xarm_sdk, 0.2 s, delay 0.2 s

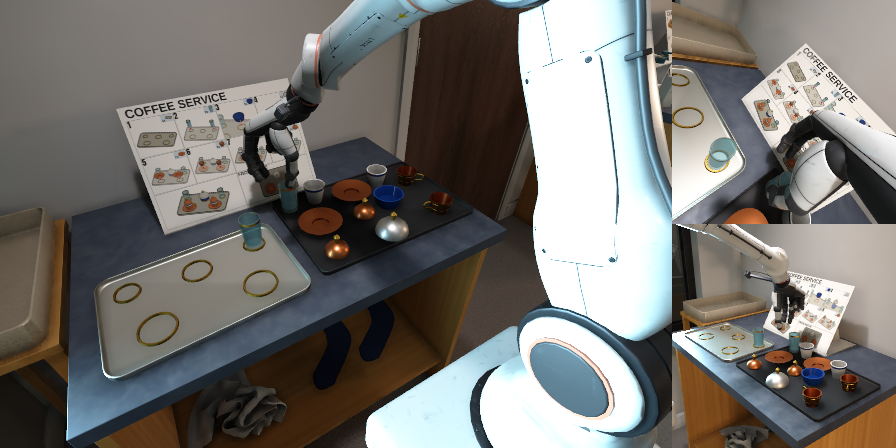R 712 87 927, 0 0 -100, 87 50 0, 59, tips 21 26 177, 34 106 178, 9 107 178, -14 57 94, -30 55 84. Base. Camera 20 311 1348, 69 -38 -62, -50 -87 -2
arm.set_servo_cartesian([712.2, 87.4, 927.3, -179.9, 0.0, 119.7])
arm.set_gripper_position(369)
arm.move_thumb(21.2, 26.0, 177.0)
arm.move_index(34.1, 106.4, 178.4)
arm.move_middle(9.3, 106.7, 178.4)
arm.move_ring(-13.9, 57.3, 93.8)
arm.move_little(-30.1, 55.3, 84.3)
base.move(0.0, 0.0, 0.0)

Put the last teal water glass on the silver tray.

arm.set_servo_cartesian([737.9, 50.1, 922.4, -180.0, 0.2, 119.5])
arm.set_gripper_position(372)
arm.move_thumb(21.4, 25.4, 177.0)
arm.move_index(34.1, 106.6, 178.4)
arm.move_middle(9.3, 106.9, 178.3)
arm.move_ring(-14.0, 57.6, 93.8)
arm.move_little(-29.8, 55.2, 84.4)
base.move(-0.2, 0.2, 0.0)
